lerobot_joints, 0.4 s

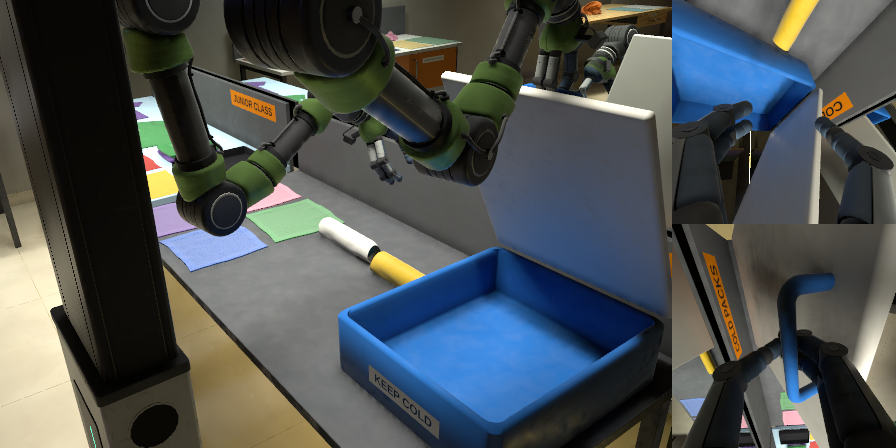R joints -14 48 91 -8 -100 -171, 694 -87 1365, -2 1 -100, -100 0 2, 0, tips 0 -6 144, 12 3 146, -12 2 146. L joints 9 3 118 11 -64 -154, 595 221 1175, 36 -40 -84, 89 42 18, 69, tips 0 44 145, 12 -42 146, -12 -43 146. Torso joints 838. Base. Camera -255 -760 1644, 51 75 -42, 82 -58 -4
{"right_j1.pos": -13.6, "right_j2.pos": 48.2, "right_j3.pos": 90.5, "right_j4.pos": -8.2, "right_j5.pos": -100.3, "right_j6.pos": -170.8, "right_grip.pos": 0, "right_thumb_x.pos": 0.0, "right_thumb_y.pos": -6.3, "right_thumb_z.pos": 144.4, "right_index_x.pos": 11.5, "right_index_y.pos": 2.5, "right_index_z.pos": 146.3, "right_middle_x.pos": -11.5, "right_middle_y.pos": 2.1, "right_middle_z.pos": 146.2, "left_j1.pos": 9.0, "left_j2.pos": 3.4, "left_j3.pos": 117.7, "left_j4.pos": 10.5, "left_j5.pos": -63.8, "left_j6.pos": -154.2, "left_grip.pos": 55, "left_thumb_x.pos": 0.0, "left_thumb_y.pos": 43.9, "left_thumb_z.pos": 145.3, "left_index_x.pos": 11.5, "left_index_y.pos": -42.2, "left_index_z.pos": 146.1, "left_middle_x.pos": -11.5, "left_middle_y.pos": -42.9, "left_middle_z.pos": 146.3, "t1.pos": 838.3, "forward.pos": 0.0, "left.pos": 0.0, "turn_left.pos": 0.0}

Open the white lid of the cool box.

{"right_j1.pos": -13.6, "right_j2.pos": 48.3, "right_j3.pos": 90.4, "right_j4.pos": -8.2, "right_j5.pos": -100.3, "right_j6.pos": -170.8, "right_grip.pos": 0, "right_thumb_x.pos": 0.0, "right_thumb_y.pos": -5.8, "right_thumb_z.pos": 143.9, "right_index_x.pos": 11.5, "right_index_y.pos": 1.0, "right_index_z.pos": 146.0, "right_middle_x.pos": -11.5, "right_middle_y.pos": 0.4, "right_middle_z.pos": 145.5, "left_j1.pos": 10.7, "left_j2.pos": 6.5, "left_j3.pos": 114.0, "left_j4.pos": 24.7, "left_j5.pos": -53.4, "left_j6.pos": -154.6, "left_grip.pos": 55, "left_thumb_x.pos": 0.0, "left_thumb_y.pos": 43.8, "left_thumb_z.pos": 145.3, "left_index_x.pos": 11.5, "left_index_y.pos": -42.5, "left_index_z.pos": 146.2, "left_middle_x.pos": -11.5, "left_middle_y.pos": -43.3, "left_middle_z.pos": 146.3, "t1.pos": 838.3, "forward.pos": 0.0, "left.pos": -0.1, "turn_left.pos": 0.0}
